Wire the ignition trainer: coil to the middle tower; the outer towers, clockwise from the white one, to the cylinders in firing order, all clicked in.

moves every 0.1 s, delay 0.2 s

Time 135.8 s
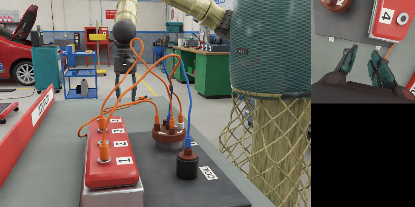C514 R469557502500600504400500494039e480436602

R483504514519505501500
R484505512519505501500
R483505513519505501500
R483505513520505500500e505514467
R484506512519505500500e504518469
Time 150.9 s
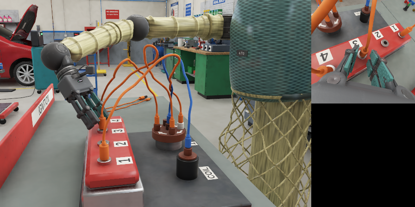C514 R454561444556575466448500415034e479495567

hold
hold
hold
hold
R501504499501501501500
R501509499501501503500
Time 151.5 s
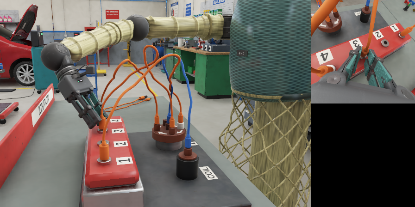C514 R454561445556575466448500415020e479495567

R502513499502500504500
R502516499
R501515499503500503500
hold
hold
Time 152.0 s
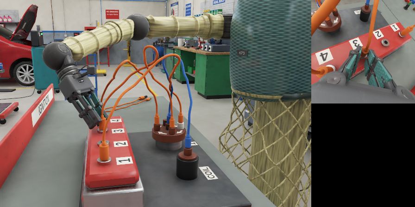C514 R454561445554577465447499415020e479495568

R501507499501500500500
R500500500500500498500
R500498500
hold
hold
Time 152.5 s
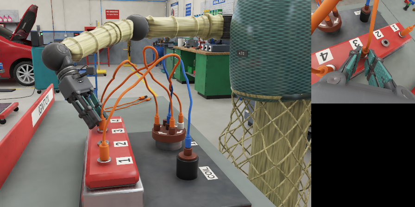C514 R454561445556576466448500415020e478495568

R500498500500500499500
R500498500500500499510
R500499500
R500500500
hold
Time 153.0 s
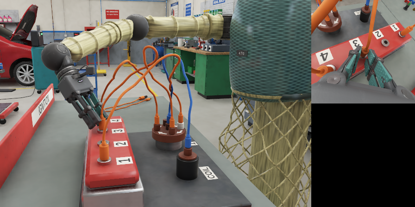C514 R454561445556576466447500415030e479495568

hold
hold
hold
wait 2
R497492502
R493483505
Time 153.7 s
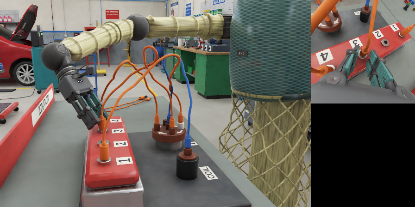C514 R454561445556575466447500415030e479495568

R489475507
R487471510
R484465515
R483460522501501501500e492479521
R484458529502503503500
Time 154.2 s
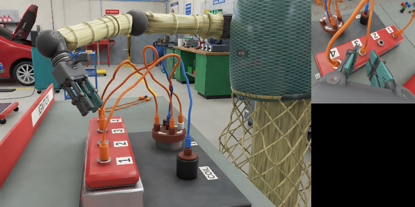C514 R447545451555576466447500415030e477487571

R486461536503506505503
R490467541505509507500
R494473545506511508500
R498480548508512509500e496459557
R501485550509512510500e499463554
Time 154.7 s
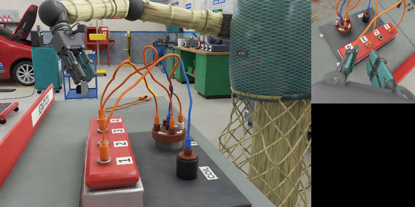C514 R442528472540584465434500425033e472468596

R503490550510513509500
R504494551510513509500
R506497551511513508500
R508499551512513508500
R509501550512513507500e513470531
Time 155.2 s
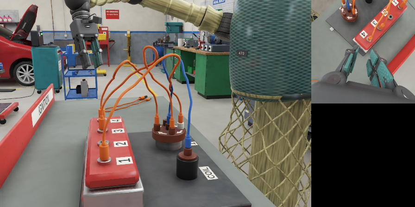C514 R444524497520594473419500441033e475447623

R509502549512513507500e513474528
R509504549513513506500
R510505548513513505500
R512506547513513505500
R513506547514514505500e513479513
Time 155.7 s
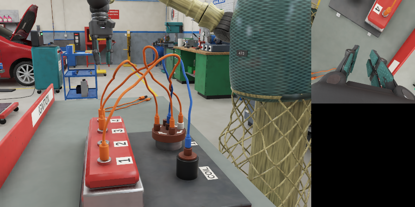C514 R450526524504599490407500463033e483432638

R513507547514514504500
R512510546514513503500
R513511545515513502500
R515511544515514501500e508489502
R515512543515514501500e506492502
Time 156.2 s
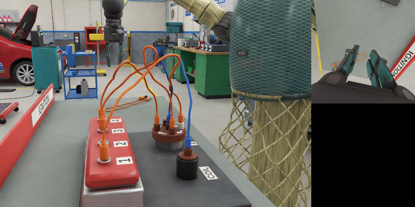C514 R458531549498599515401500488033e490422645

R515514543514513500500e505494500
R515515543514513499500e504494498
R516516543515514499500e501497497
R516516541515514498500e499500497
R516517541514513497500e498502497
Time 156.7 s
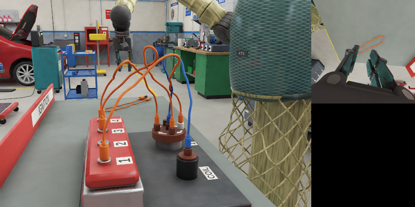C514 R467539573505592538401500513033e492419647

R516517542514513497500e497503498
R516517542514514496500e496505499
R515517542514514495500e495508500
R515517541513513495500e494511502
R515518541513513494500e492513504
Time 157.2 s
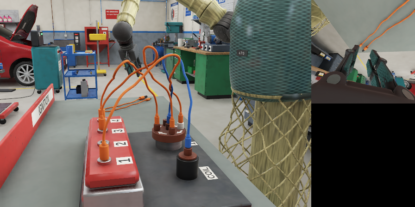C514 R476548596523579556407500538033e491422648

R514520542513514494500e491516505
R514521542512513493500e490519506
R514523542511512493500e490519509
R513524539508510495500e492519511
R512525535506507496500e493519511
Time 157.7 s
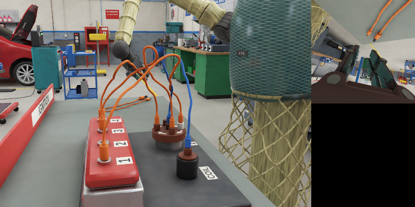C514 R485560619547562563420500559033e486431652

R510524527504504498500e493518508
R507523518502502499500
R504520509
R502515503
R501507500
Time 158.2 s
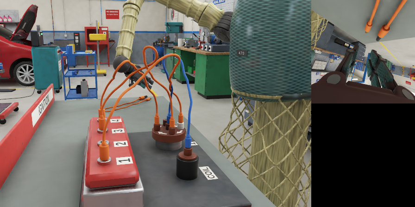C514 R490573632555556563425500566033e483440656

R501502499
hold
hold
hold
hold
hold
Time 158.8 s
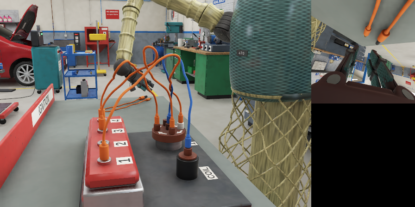C514 R490575632554556563424500565033e482441655

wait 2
R500509495499500500494
R500518491499501501500e492514494
R500523491499501502500e491518493
R499525494
R500520497499500501500
R501513498
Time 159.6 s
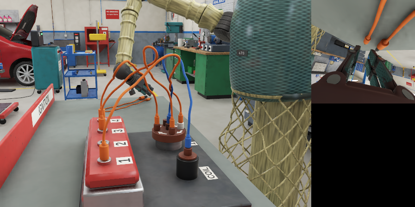C514 R490583629554558562425500566027e478448651

R501506499
R500502500499500500500
R500502500499500500474
hold
hold
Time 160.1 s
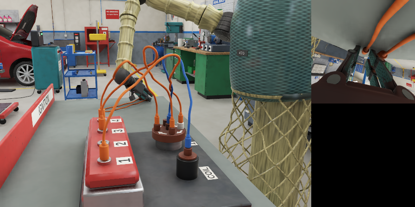C514 R490588628554558561425500566027e477450650

hold
hold
hold
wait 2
R500491501
R500480498e507486509
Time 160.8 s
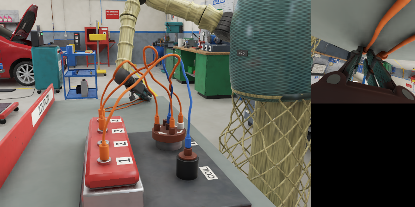C514 R490588628554558561425501566015e477450650

R502469488499500501500e510479506
R505464476498498502500e511475499
R506466464496496504500e510474493
R508471457493494506500e510475491
R509477453489492507500e510476491
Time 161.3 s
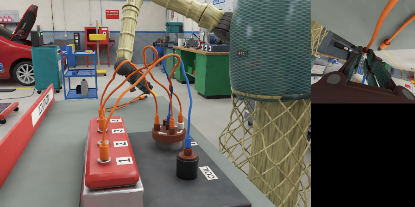C514 R491573619549563560423500563015e482438651

R510481452487492508500e510478491
R510483450486491508500e509481491
R510485449485491508500e508483491
R510487449485491508500e507486490
R509488449485491507500e506488490
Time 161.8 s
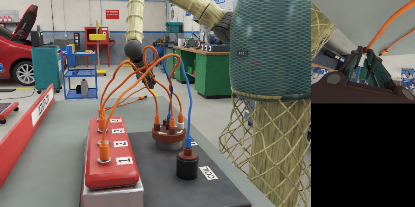C514 R495562593529581550413500550015e487427644

R509489449484491506500e505491491
R508490450484491506500e504492492
R509490450484490506500e503493492
R508490451484490505500e502495492
R508490451483491504500e502496493
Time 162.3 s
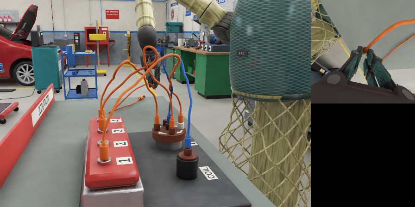C514 R500556565510595529406499534015e490421637

R508491451483491503500e500498494
R507491451483490503500e499501494
R506491451483490503500e498503494
R506492451482490502500e497505494
R506492451482490501500e494509495
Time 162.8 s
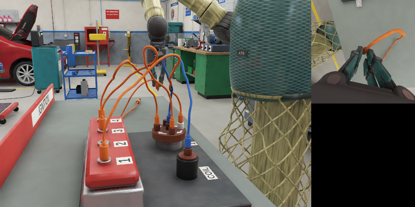C514 R504550536500600498401500515015e490420632

R505493451483491501500e492511494
R504493451483491500500
R504494450482490500500
R504494450482490499500e489518492
R504496450482490498500e486523491
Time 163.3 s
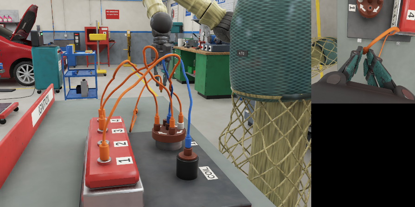C514 R506546510501595468400500497015e486424627

R502499451483491498500e486525488
R502502451485492498500e487525481
R503505454489494498500e490523475
R503510462493497499500e493518473
R502515473496499500500
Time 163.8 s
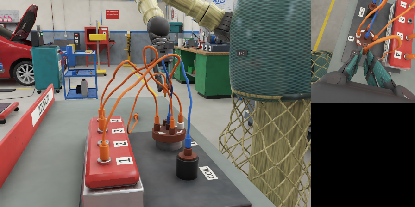C514 R507546487510585448401501483015e480436617

R500516485
R500514495
R500509499499500500500
hold
hold
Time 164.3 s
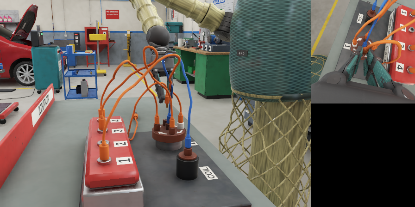C514 R508553479510583445402500482015e479440609

hold
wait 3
R500506500
R499512501
R499516501499500500500
R499516500e496510497
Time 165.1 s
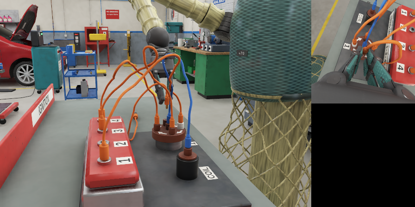C514 R508554479510583445402500482015e478442608

R500514500e496510497
R500511501e498506497
R500507500
R500505500
R500505500
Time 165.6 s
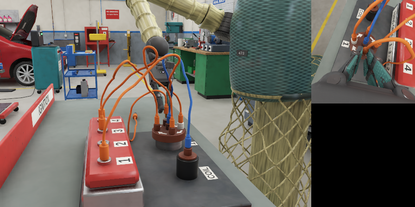C514 R507562479510582444402500482015e477445606

R500506500
R501504500
hold
hold
R500507500502500500500
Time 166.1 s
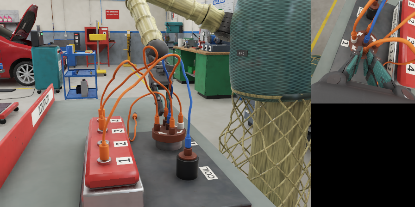C514 R507564479510582444402500482015e477446605

R500512499503500501500
R500516499503500501500
R500517499504500501500
hold
hold
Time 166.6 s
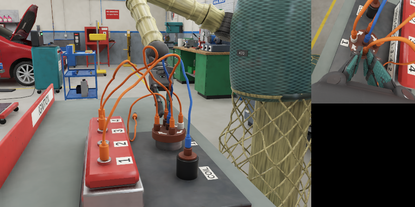C514 R507566479510583445402499482015e477447603

hold
R499505500501500500500
R499500500499500499500
R500498500
R500498500
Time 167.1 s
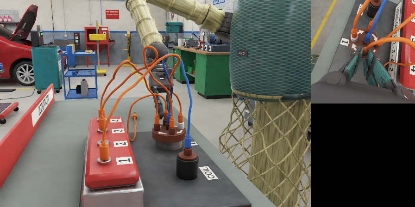C514 R507567479511582444402500481015e476448604

hold
hold
R500499500499500500510
R500500500
hold
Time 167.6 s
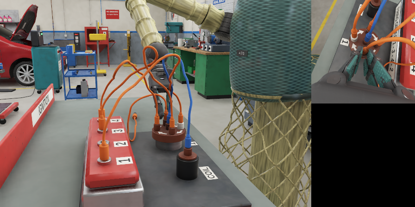C514 R507567479511582444402500481015e476447604

hold
hold
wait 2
R499492504e500497508
R498483509e501491516
R496478515e502487522
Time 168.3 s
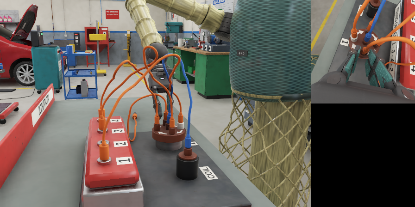C514 R507566480511582444402500481025e476447605

R494478520501501500500e503486526
R490480526507501501500e505484525
R487483532513501503505e506483523
R488488531516501503500
R489494527518502503509
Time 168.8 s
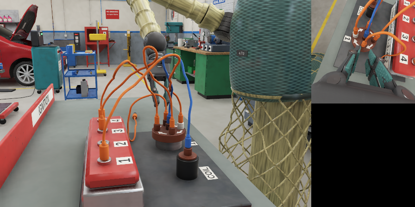C514 R503555491509586449402500482025e479439618

R489497524520502504500
R489499523520502504503
R489500524520502503500e508488485
R489502525520502503500e507491482
R488503524520502503500e507491479
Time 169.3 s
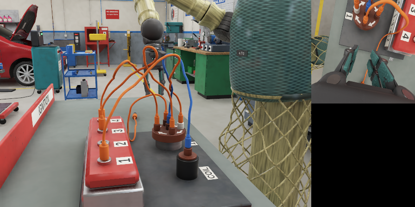C514 R497553505503598480401500486037e483430615

R488504522520502503500e508491475
R489505522520502503500e508493473
R489505522520502503503e508496472
R488506522520502503500e507499471
R488507522520502503500e506501470
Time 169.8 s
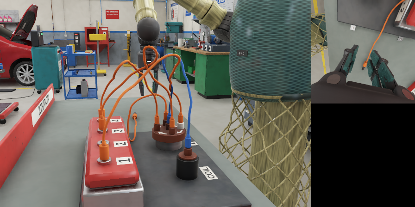C514 R492555518499599515401500489038e487426604

R489507522520502503500e505504469
R489508522520501503500
R488509521520502502500
R489510521520502502500
R489512520520502502500
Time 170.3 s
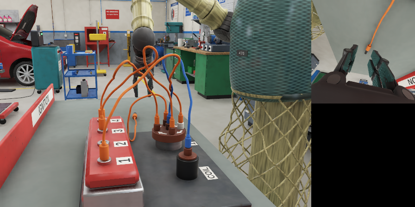C514 R486558530497587549400500493040e489428589

R489513520520501502500e502519469
R490514518518501502500e500522472
R491515518517501502500e500522474
R492518516513501501500
R493521513509501501500
